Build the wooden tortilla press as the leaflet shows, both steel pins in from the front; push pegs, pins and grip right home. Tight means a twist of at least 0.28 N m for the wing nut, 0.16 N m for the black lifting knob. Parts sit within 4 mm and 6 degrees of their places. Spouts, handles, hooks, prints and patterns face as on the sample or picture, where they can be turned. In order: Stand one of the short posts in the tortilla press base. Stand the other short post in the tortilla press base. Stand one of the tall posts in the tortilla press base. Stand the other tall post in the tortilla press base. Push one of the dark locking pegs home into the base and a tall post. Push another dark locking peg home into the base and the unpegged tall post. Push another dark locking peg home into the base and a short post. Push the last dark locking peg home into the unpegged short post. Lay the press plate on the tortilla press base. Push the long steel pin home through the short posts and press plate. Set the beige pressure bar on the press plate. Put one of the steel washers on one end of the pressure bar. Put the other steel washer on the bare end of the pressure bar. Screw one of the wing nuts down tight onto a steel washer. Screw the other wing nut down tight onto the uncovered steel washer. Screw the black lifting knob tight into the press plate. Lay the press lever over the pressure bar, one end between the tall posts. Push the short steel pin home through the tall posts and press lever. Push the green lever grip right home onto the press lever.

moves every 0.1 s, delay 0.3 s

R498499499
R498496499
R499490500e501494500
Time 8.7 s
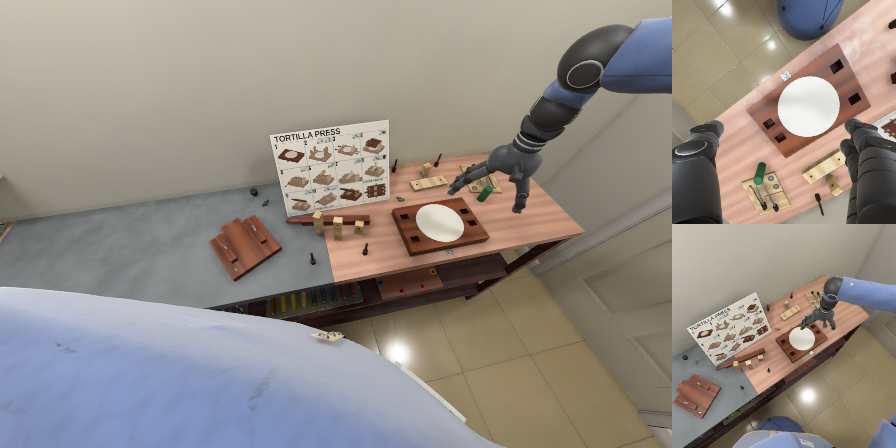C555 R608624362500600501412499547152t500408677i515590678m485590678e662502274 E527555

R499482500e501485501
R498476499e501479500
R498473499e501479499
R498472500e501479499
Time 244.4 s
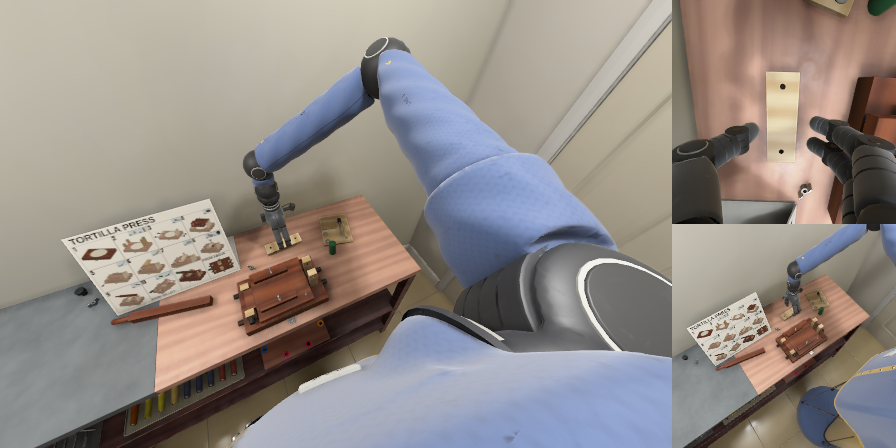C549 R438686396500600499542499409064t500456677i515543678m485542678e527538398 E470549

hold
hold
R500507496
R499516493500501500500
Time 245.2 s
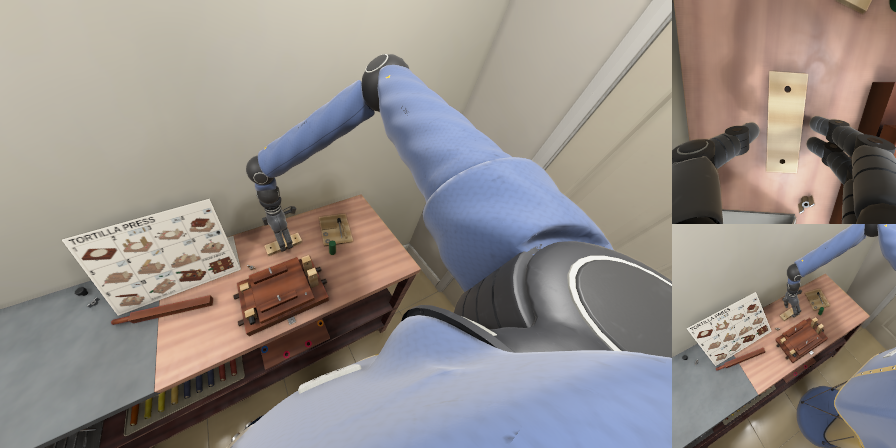C549 R438693397500600500545500411064t500456677i515543678m485542678e527545399 E470549

R500501498t500508500i500492500m500492500
Rt500512500i500488500m500488500
Rt500512500i500488500
Rt500505499i500497500m500497500
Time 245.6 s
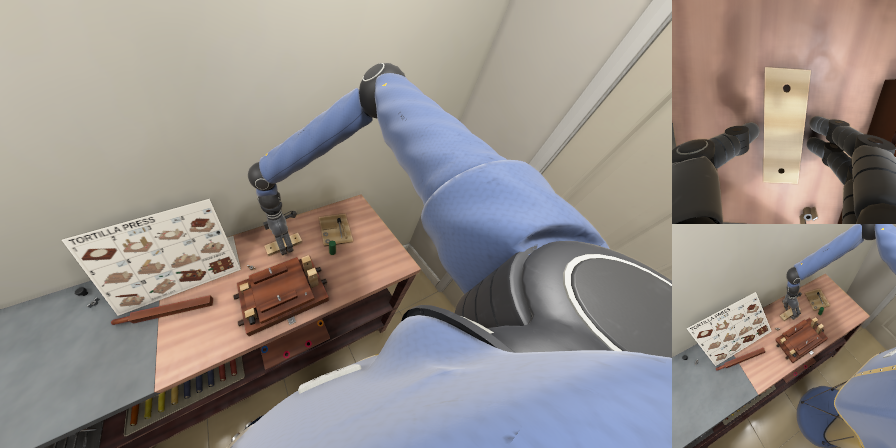C549 R438698396500600500545500411064t500456676i515543678m485543678e526548399 E470549

Rt500516495i500490497m500490497
Rt500528490i500481494m500481494
Rt500530489i500478493m500478493
Rt500530490i500476494m500477494
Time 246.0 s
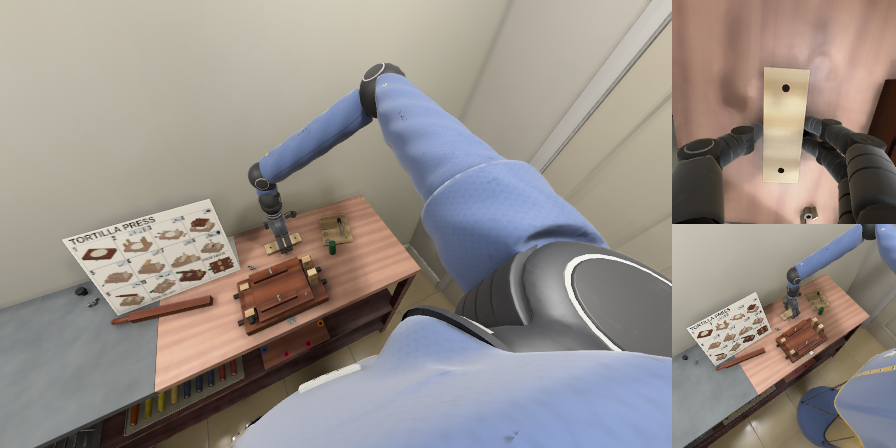C549 R438698397500600500545500411048t500463677i515534678m485534678e526548399 E470549

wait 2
R500490498500499500500i500476493
R500478496500498500500e503486500
R500468489500493500500e505477500
R501464481501487500500e503475499
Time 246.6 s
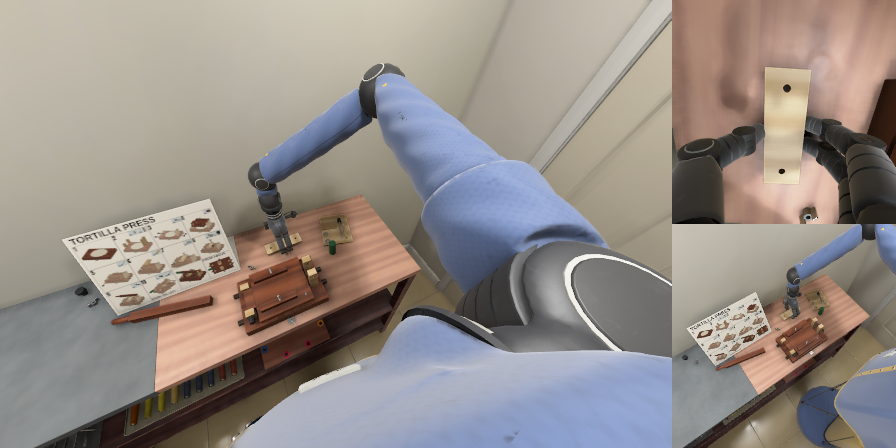C549 R438698396500600500545500411045t500466675i515533677m485533677e526548399 E470549

R501460475501482500500e503470498
R502459470500478500500e502469497
R503463465499474499500e499470496
R502469462499471499500e494474495
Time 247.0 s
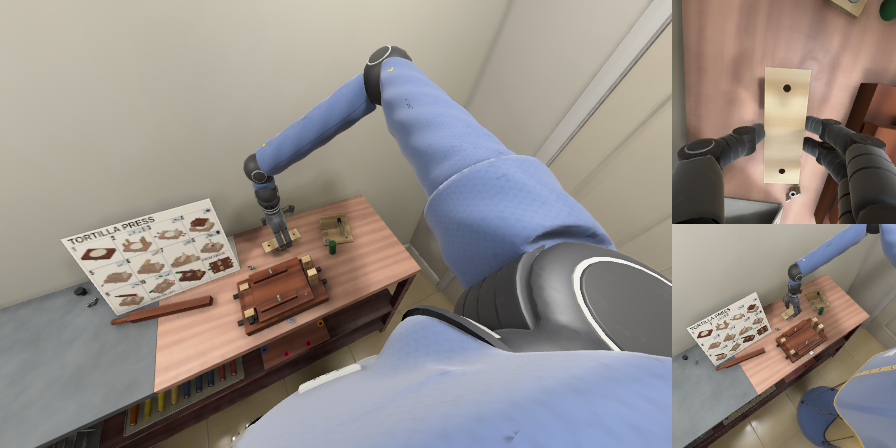C549 R438686392500600500555500416045t500466676i515533678m485533678e528539398 E470549

R502478459500469499500e491479495
R503485458500469499500e488484495
R503491458500469499500e487489496
R503496458499469499500e485493496
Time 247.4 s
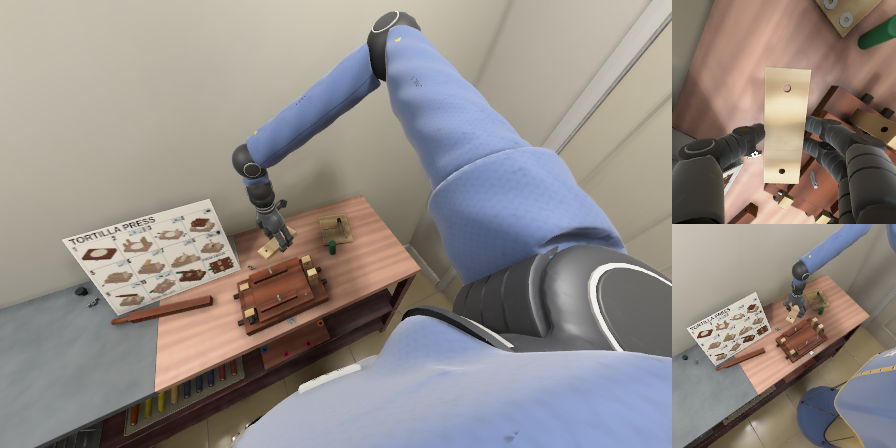C549 R439671378499600501582501443045t500466676i515533678m485533678e528525397 E470549

R503498457499469499500e481494495
R503499459499470499500e480497495
R503500461500472499500e481498496
R502502465500475500500e482500496
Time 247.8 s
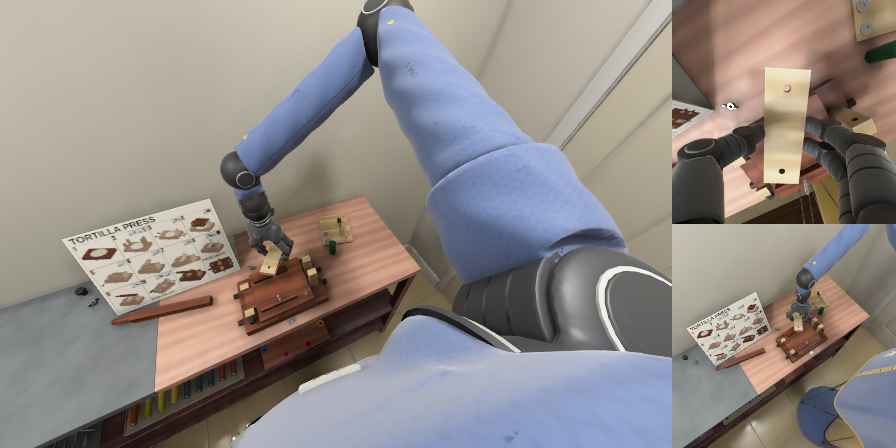C549 R440666359500600501599500489045t500466676i515533678m485533678e521518395 E470549

R502505475499482500500e487503497
R501507485499490500500
R500505493499496500500
hold
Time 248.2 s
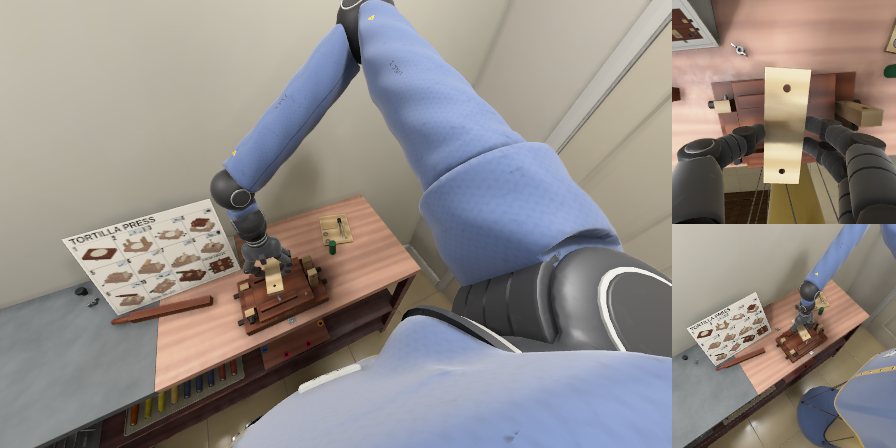C549 R441667343500600502595499532045t500466676i515533678m485533678e511516392 E470549

hold
hold
hold
hold
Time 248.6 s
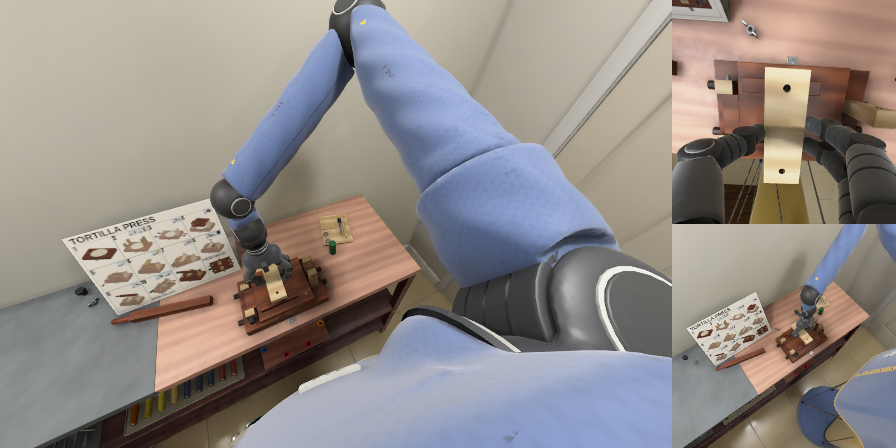C549 R442670339500600501591500541045t500466676i515533678m485533678e508518392 E470549

hold
R499499498
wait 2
R499498499
hold
R499499498501499499500
R499500498502499499500
R498501498
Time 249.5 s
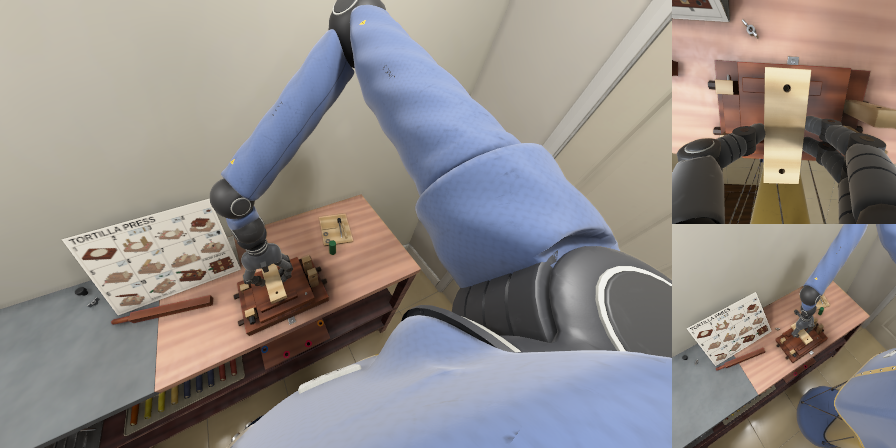C549 R442670339500600500591500541045t500466676i515533678m485533678e508518392 E470549

R499502498
R500502499500500499500
R500502499
R500503498
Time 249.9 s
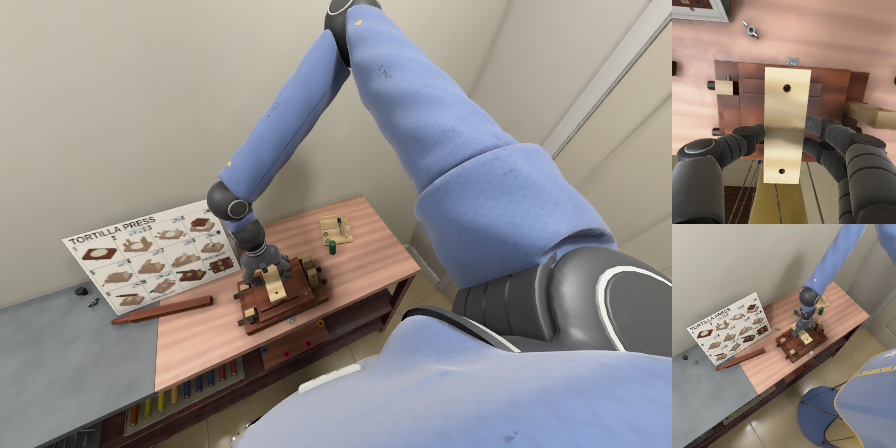C549 R441670339501600502591498542045t500466676i515533678m485533678e506518391 E470549

R500504498
R500499499
R500498498t500528491m500476493
hold
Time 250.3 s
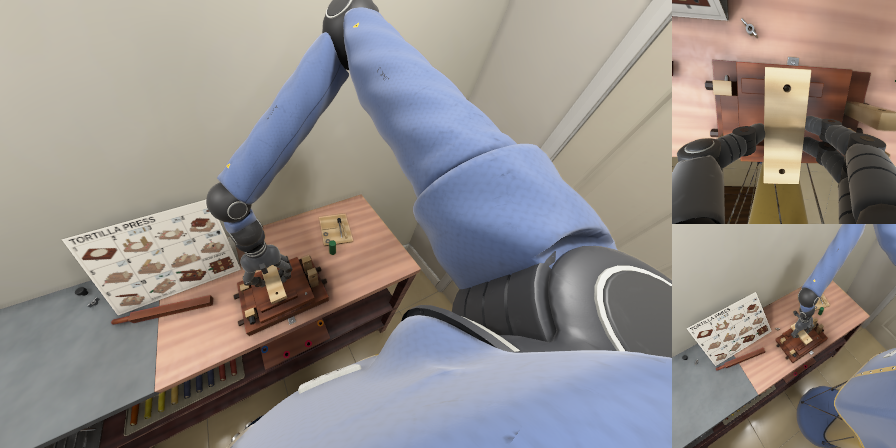C549 R441671339502600502591498542045t500466675i515533678m485533677e505519391 E470549

hold
hold
hold
R500497498500500501500
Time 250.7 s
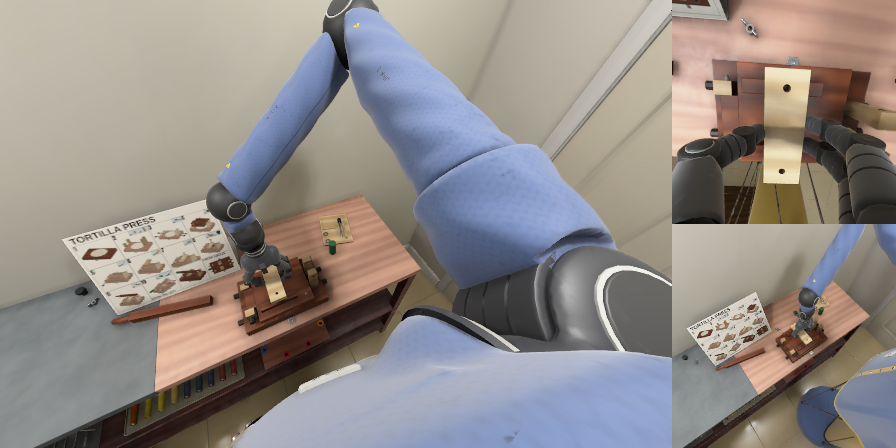C549 R441671339502600502591498542045t500466676i515533678m485533677e505519391 E470549

R501496498500501501500
hold
hold
R499498499
hold
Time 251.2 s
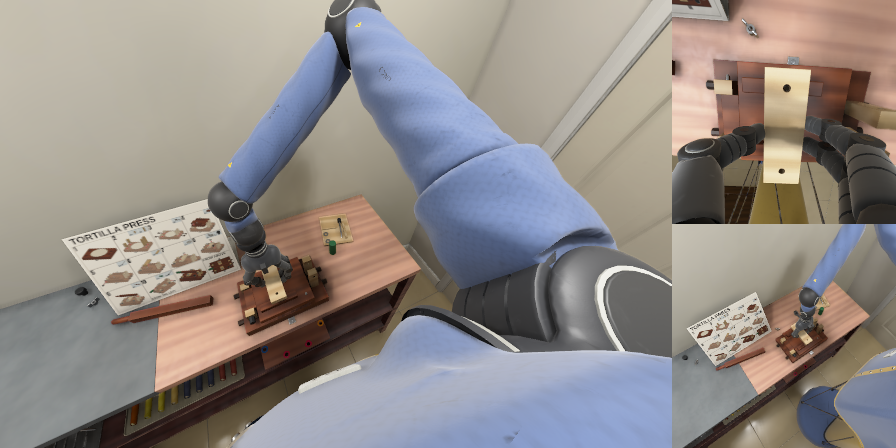C549 R442671339501600502591498541045t500466676i515533678m485533677e506519392 E470549

hold
R499500498
R499501499499499500500
R499502499
R500502499
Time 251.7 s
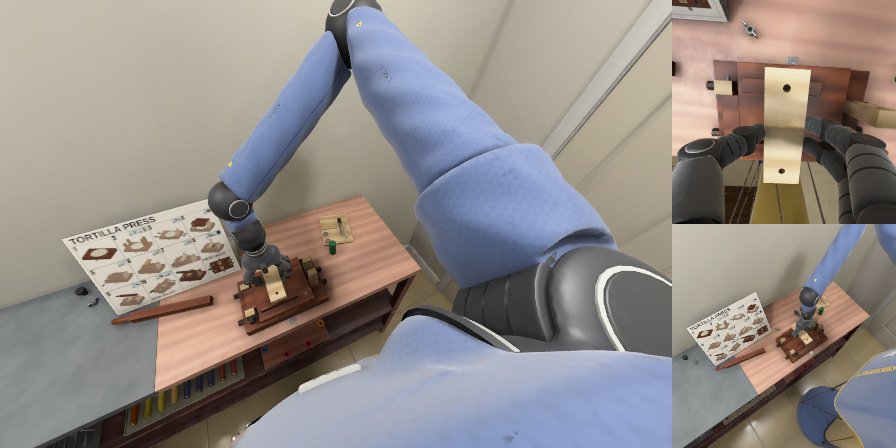C549 R442670339501600502591498541045t500466676i515533678m485533677e507518392 E470549

R500503498
R499505498
R499505498
R500504499
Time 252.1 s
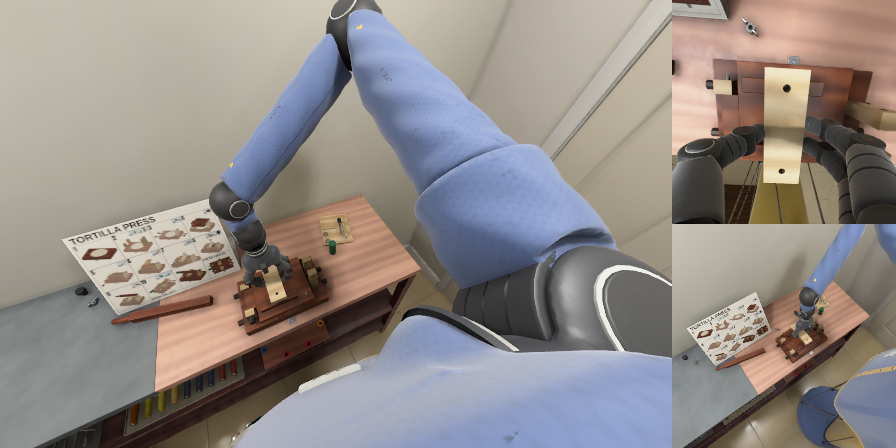C549 R441672339501600501591499542045t500466676i515533678m485533677e507520392 E470549

R500504499
R499504498
R499504498e503509503
R499504499e507514505
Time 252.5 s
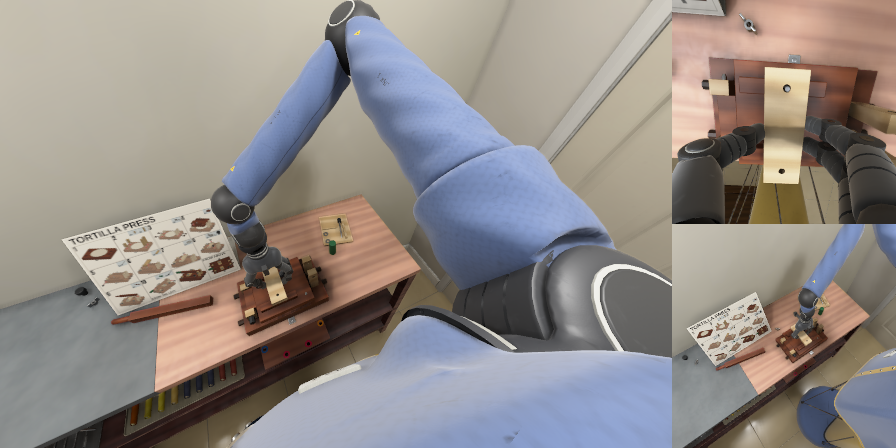C549 R441674339501600501591499542045t500466676i515533678m485533677e506522392 E470549

R499504499e508518505
R499504499e508517505
R499504498e506512504
R499504498
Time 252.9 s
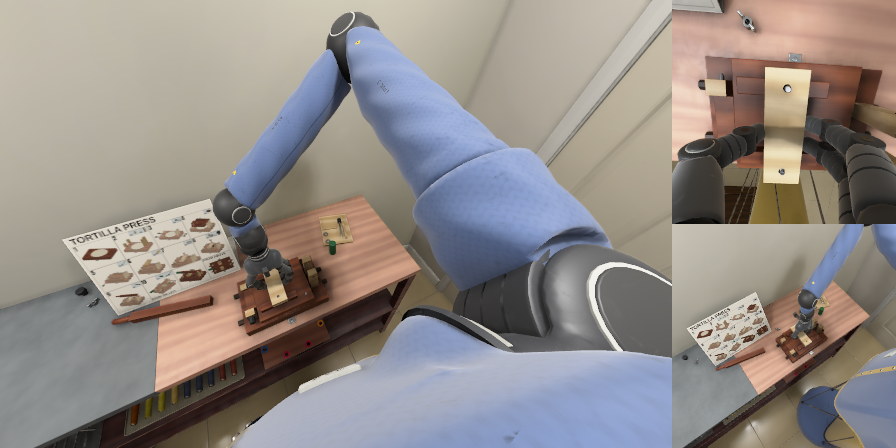C549 R441677339501600501591499541045t500466676i515533678m485533677e507526393 E470549

hold
R500499498
R499499499
R499499499
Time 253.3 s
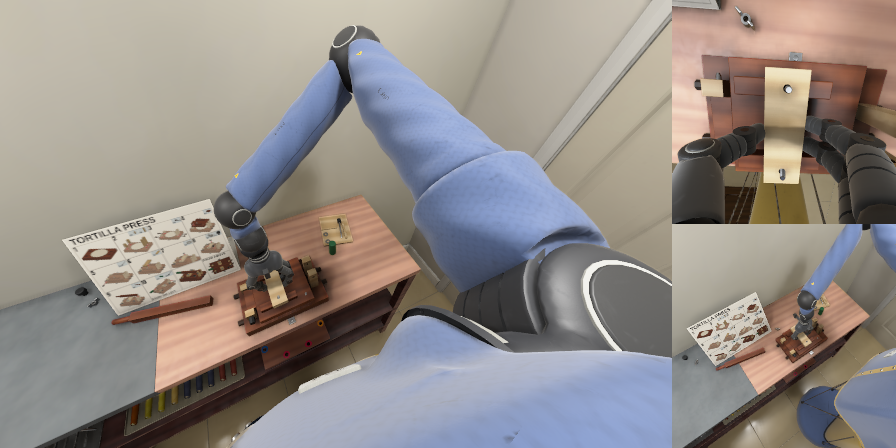C549 R441679339501600501591499541045t500466676i515533678m485533677e508531394 E470549

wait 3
R500499498
R500499497
R500499496
R500499496
hold
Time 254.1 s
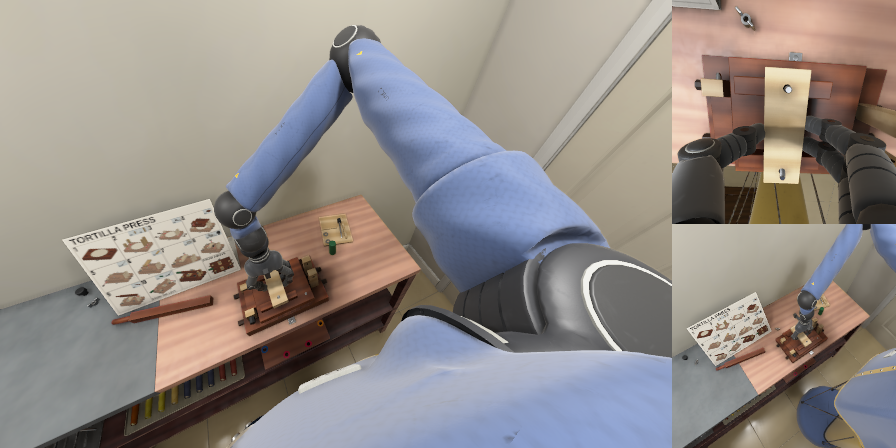C549 R441679339501600501591499541045t500466676i515533678m485533677e508531394 E470549

R500499497
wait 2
R501499495
R501499494
R501499495
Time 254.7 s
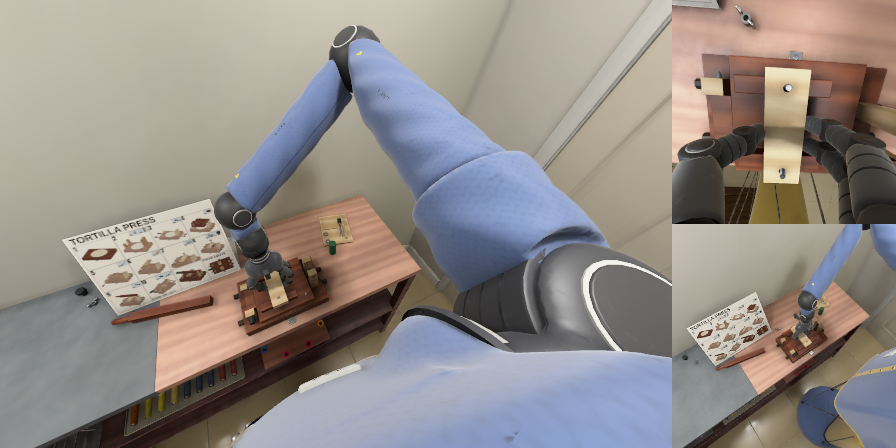C549 R442679338501600501591499541045t500466676i515533678m485533677e508531394 E470549

hold
hold
hold
R500499499500500500500
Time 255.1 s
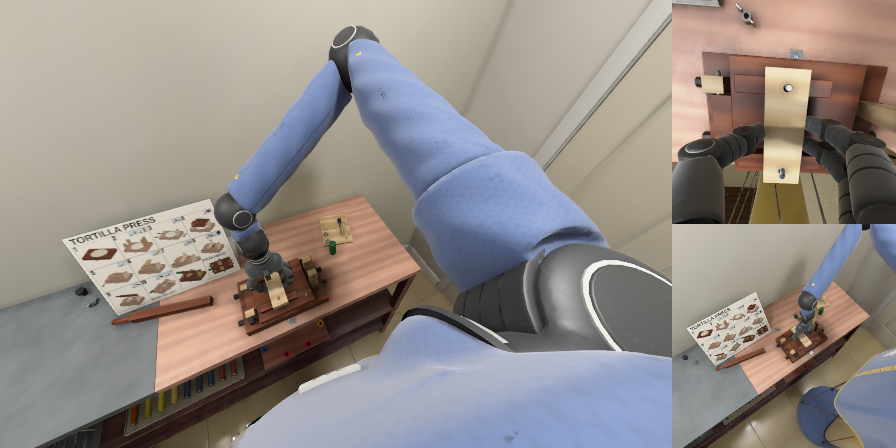C549 R442679337501600501591499541045t500466676i515533678m485533677e508531394 E470549

hold
hold
hold
Rt500518495i500485496m500485496
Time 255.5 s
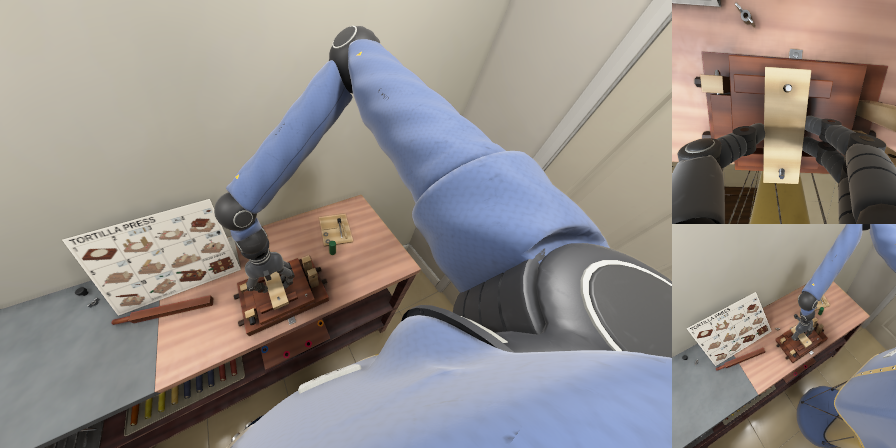C549 R442679337501600501591499541045t500466676i515533678m485533677e508531394 E470549

Rt500503500i500497500m500497500
Rt500499500i500501500m500501500
Rt500498500i500502500m500502500
Rt500497500i500503500m500503500
Rt500495500i500506500m500505500
Rt500495500m500505500
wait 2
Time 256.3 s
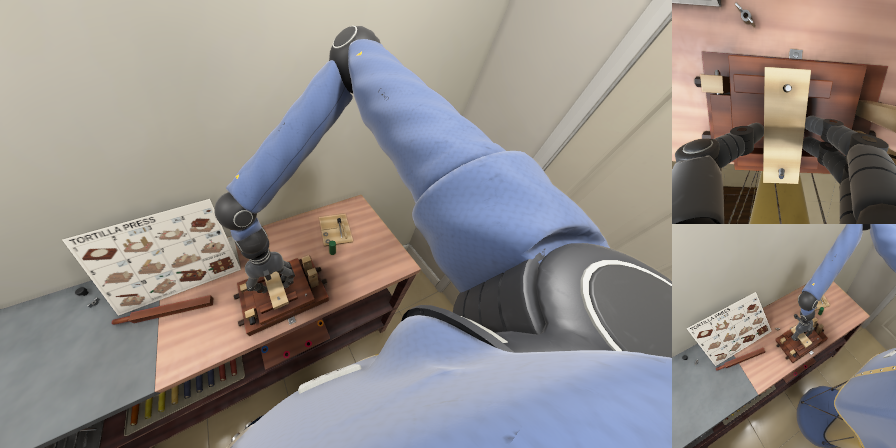C549 R442679337501600501591499541052t500462676i515536678m485536678e508531395 E470549

hold
R499495498
R500487497
R500481497
R500480498
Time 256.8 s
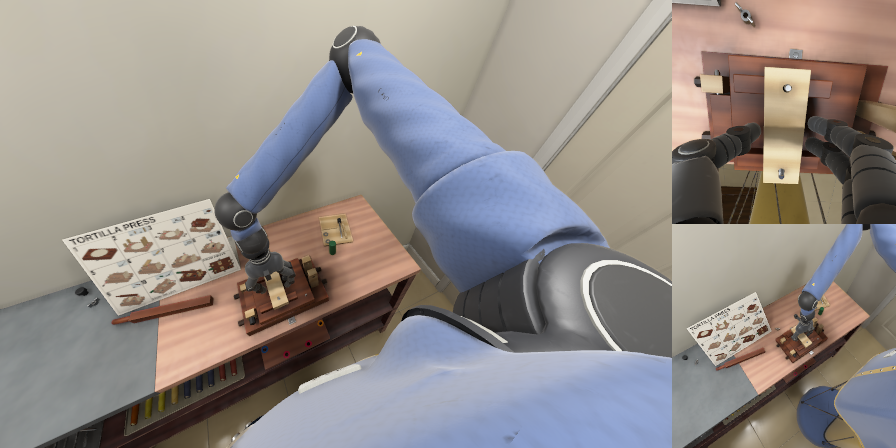C549 R442679337501600501591499541060t500458676i515541678m485540678e508531394 E470549

R500484498
R500491499
R499497499
hold
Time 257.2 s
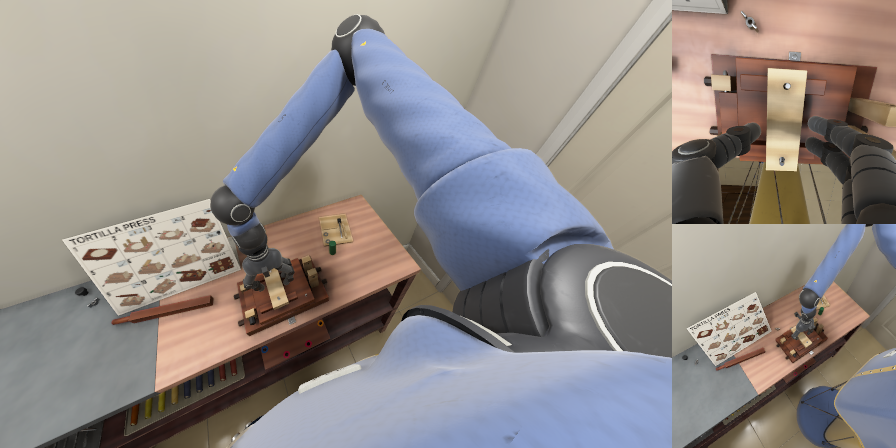C549 R442672337500600501591499541060t500458676i515541678m485540678e510526394 E470549

hold
Rt500498501i500502501m500502501
Rt500488504i500512503m500512503
Rt500471505i500528504m500529504
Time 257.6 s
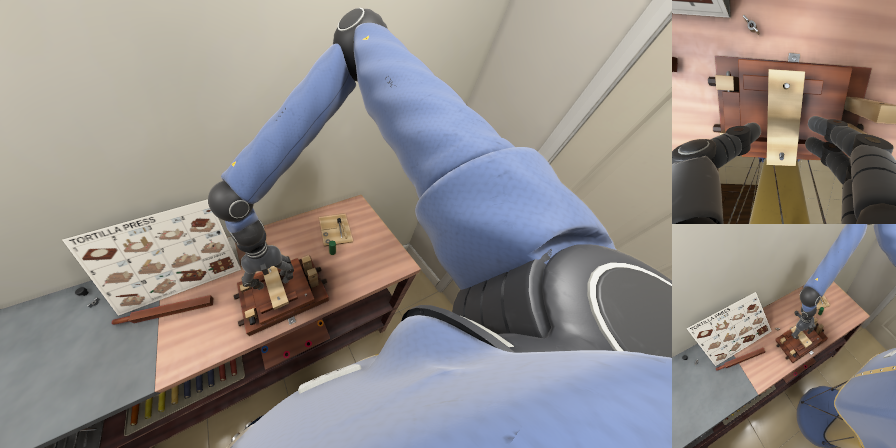C549 R442670337501600501591499541060t500458676i515541678m485540678e510525394 E470549

Rt500461501i500535501m500535501
Rt500467497i500532498m500532498
Ri500523496m500523496
Rt500488496i500513497
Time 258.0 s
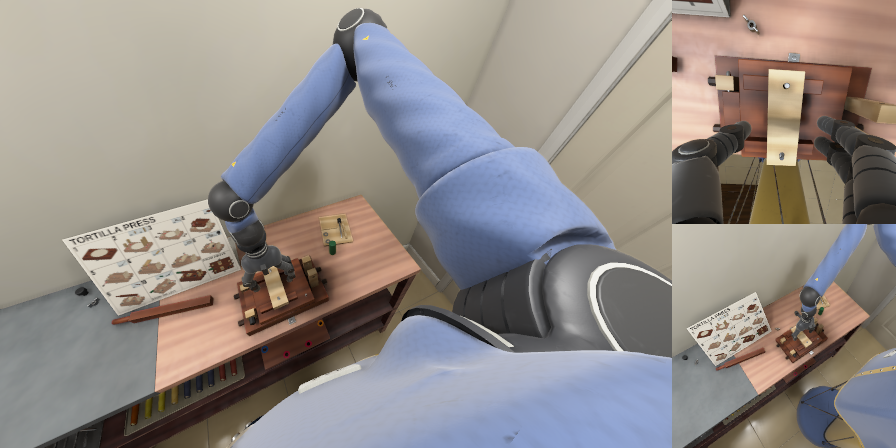C549 R442670337501600501591499541101t500437681i515561682m485561682e510525394 E470549

Rm500506498
Rt500497499
R501496501t500507500i500494500m500494500
R506488507t500513500i500489500m500488500
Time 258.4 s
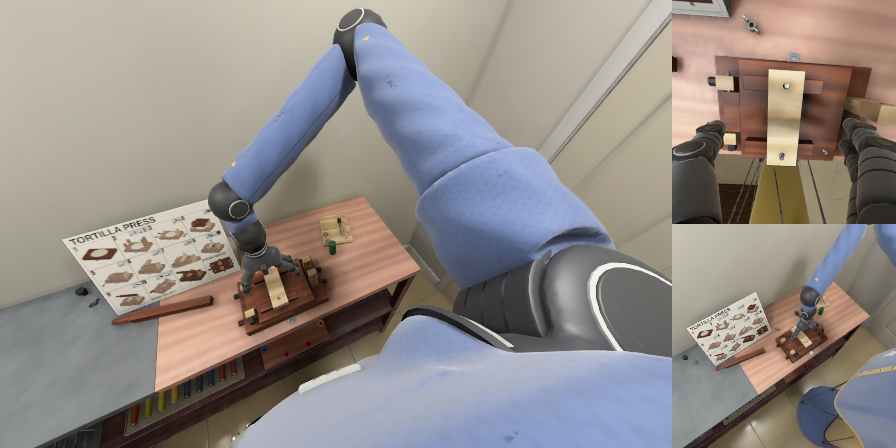C549 R442670337501600501591499541152t500409677i515589679m485589679e510525394 E470549

R510482513t500512500i500489500m500489500
R514480517500501500500t500509499i500490499m500490499e530483503
R516483520t500507500i500490500m500489500e533484503
R516488523500501500500t500506500i500489500m500489500
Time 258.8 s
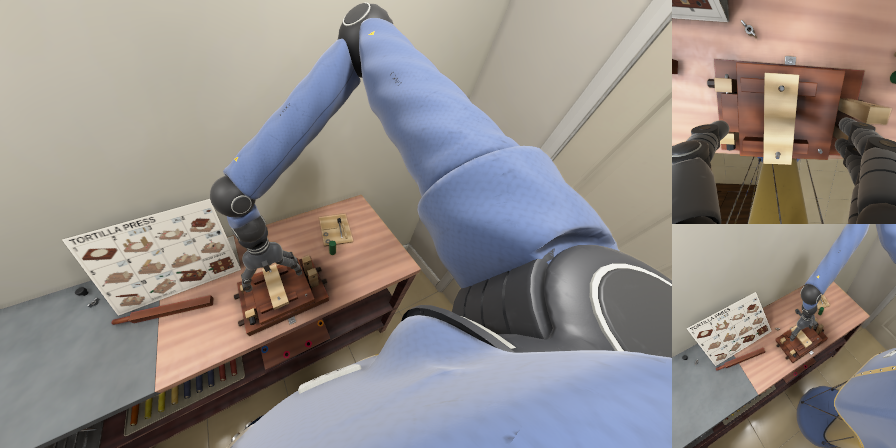C549 R444667340501600501591499541140t500418677i515581679m485580679e513523394 E470549

R517493524t500506500i500489500m500488500
R518496525500501499500t500507500i500489500m500489500
R518497526t500508500i500489500m500488500
R518497525500501500500t500508500i500489500m500488500
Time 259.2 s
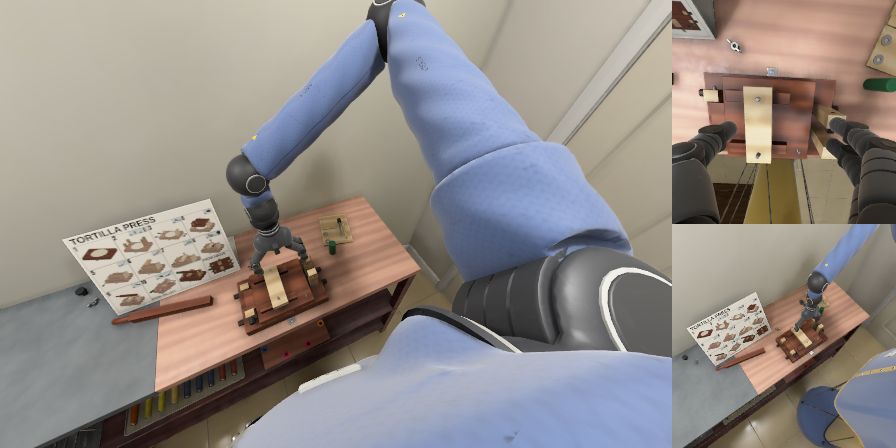C549 R450661348500600501592500540121t500426677i515569679m485569678e527516395 E470549

R518498524500502500500t500508500i500489500m500488500e539513504
R519499524t500509500i500489496m500488494e540518504
R518499525t500509500i500488491m500488488
R518499525501501500500t500509500i500488485m500487483
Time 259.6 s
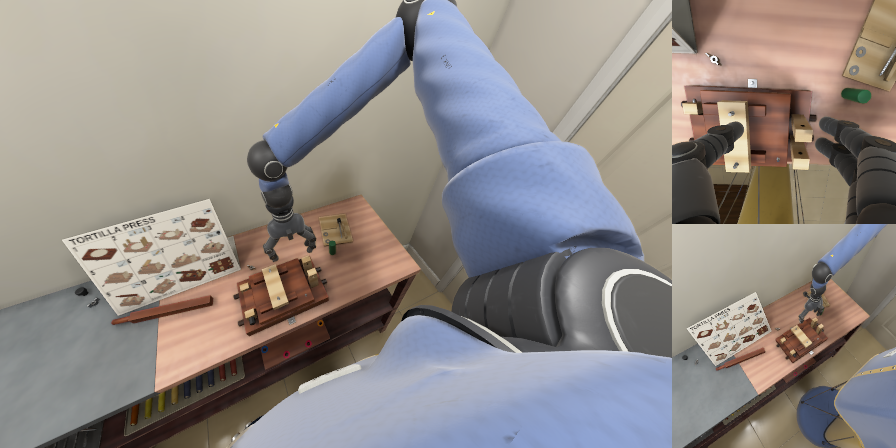C549 R459660361500600500592500539094t500436677i515554678m485552678e541516396 E470549

R518499524t500509499i500488486m500489488
R518499525500501500500t500511492i500489491m500490494
R517500525500502500500t500512487i500490496m500492498e531516498
R518503525t500512484i500494499e533522499
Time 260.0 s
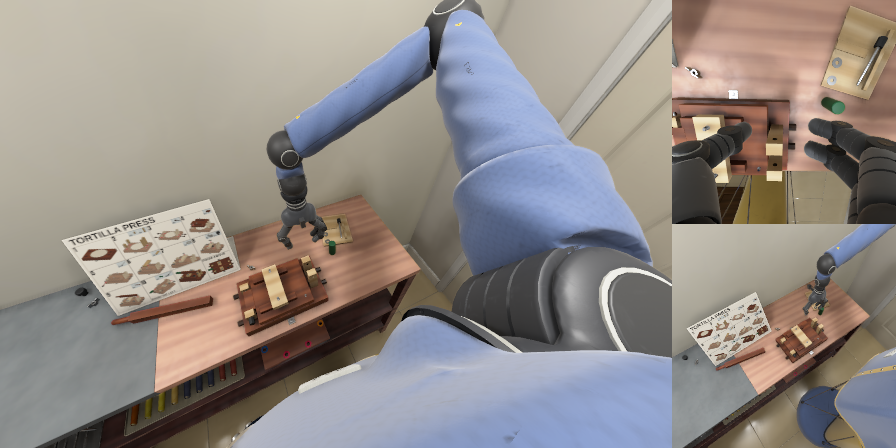C549 R468660373500600500593500537066t500447677i515537666m485535663e556521396 E470549

R518508523t500511489i500496500e524515498
R516513522501501500500t500509495i500498500e518512498
R513518519t500507499m500499500e514513499
R511522515500501500500t500505500
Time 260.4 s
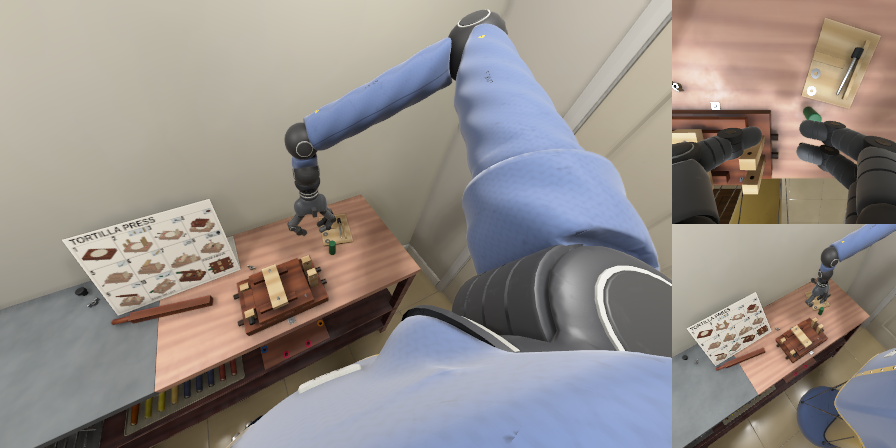C549 R476662385500600500594500535040t500464661i515527660m485526660e570526395 E470549

R509525512t500500501e508522501
R508528510t500502500e511533501
R507529507e508531501
R506529506e502523501
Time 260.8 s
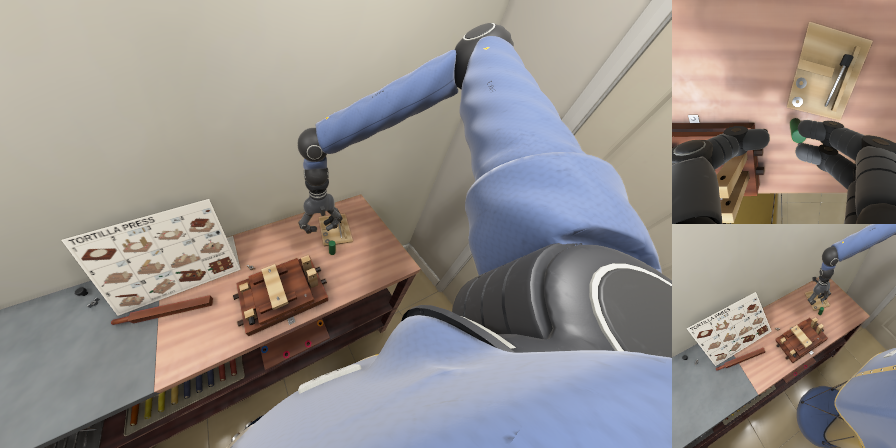C549 R482671393500600499594500534031t500472659i515525660m485525660e576531395 E470549

R504528505e499519501
R503525503
R503521503501501500500
R501517502
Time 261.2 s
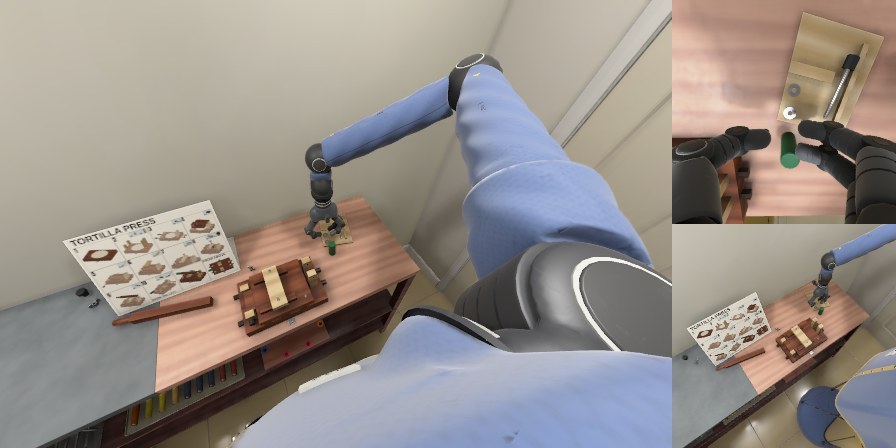C549 R485686397501600499594500534029t500473659i515525660m485525660e577543395 E470549

R501513500
R501506499
R500500499
hold
